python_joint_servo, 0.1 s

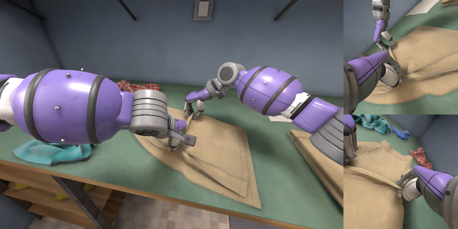R joints 114 40 -69 72 92 -64 -25, 666 -165 17, 1 1 -100, 62 78 1, 2, tips 20 42 122, 28 58 125, 4 59 124, -13 56 123. L joints 137 22 -103 113 60 -61 70, 505 -68 19, 1 0 -100, -85 53 -1, 0, tips 14 -45 121, 21 -57 125, 4 -58 125, -12 -53 122. Torso joints 254. Base. Head -8 35. Camera 217 -12 353, 81 -11 -57, -14 -99 0
right.servo_j([1.983, 0.695, -1.199, 1.251, 1.598, -1.118, -0.438])
right.gripper.move(0.002)
right.move_thumb(0.020, 0.042, 0.122)
right.move_index(0.028, 0.058, 0.125)
right.move_middle(0.004, 0.059, 0.124)
right.move_ring(-0.013, 0.056, 0.123)
left.servo_j([2.392, 0.384, -1.793, 1.974, 1.044, -1.066, 1.223])
left.gripper.move(0.000)
left.move_thumb(0.014, -0.045, 0.121)
left.move_index(0.021, -0.057, 0.125)
left.move_middle(0.004, -0.058, 0.125)
left.move_ring(-0.012, -0.053, 0.122)
torso.move(0.254)
base.move(0.000, 0.000, 0.000)
head.move(-0.139, 0.610)

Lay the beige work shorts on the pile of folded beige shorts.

right.servo_j([1.976, 0.694, -1.204, 1.247, 1.597, -1.119, -0.443])
right.gripper.move(0.000)
right.move_thumb(0.020, 0.074, 0.104)
right.move_index(0.020, 0.038, 0.115)
right.move_middle(0.005, 0.048, 0.119)
right.move_ring(-0.013, 0.055, 0.121)
left.servo_j([2.396, 0.386, -1.789, 1.979, 1.056, -1.075, 1.228])
left.gripper.move(0.001)
left.move_thumb(0.015, -0.036, 0.123)
left.move_index(0.021, -0.060, 0.125)
left.move_middle(0.005, -0.061, 0.125)
left.move_ring(-0.012, -0.062, 0.122)
